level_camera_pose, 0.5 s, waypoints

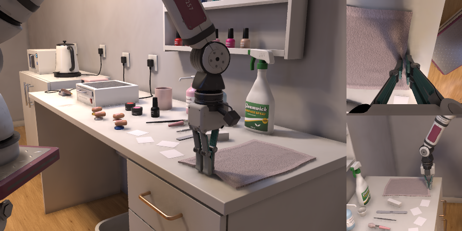R 78 293 736, 0 100 1, -79 0 -61, 7. Camera 1073, 0 23 97, 100 0 0
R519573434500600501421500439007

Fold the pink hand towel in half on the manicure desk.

R520574435499600501421500439005
